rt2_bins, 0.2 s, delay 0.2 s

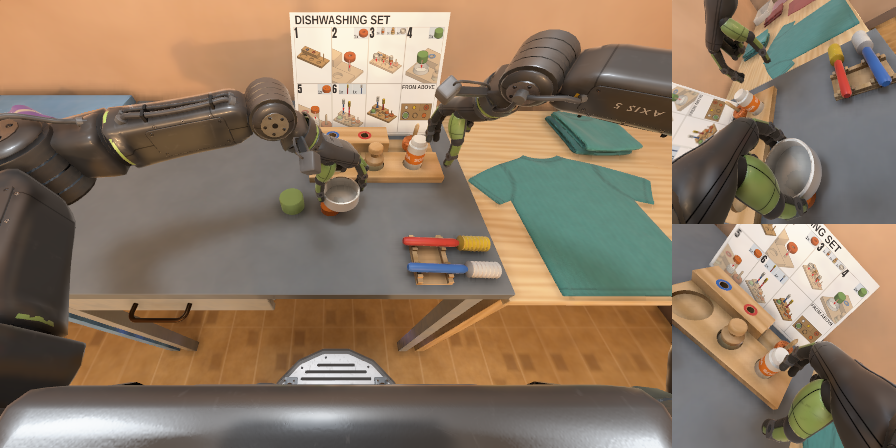R 534 -226 972, 0 0 -100, 99 14 0, 66, tips 15 6 125, 23 87 125, 6 87 125, -10 40 66, -21 39 60. L 459 -11 922, -1 0 -100, -42 91 0, 72, tips 15 -3 125, 24 -91 125, 6 -90 125, -10 -42 56, -22 -42 51. Base. Head 0 54. Camera 96 -1 1309, 58 0 -82, 0 -100 0

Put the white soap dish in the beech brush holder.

0 128 128 128 128 128 128 78 128 128 128 128 128 128 128 128 128 128 128 128 128 128 128 147 130 128 128 128 128 103 128 128 128 128 128 128 128 128 128 128 128 128 128 128 128 128 128 128 128 128
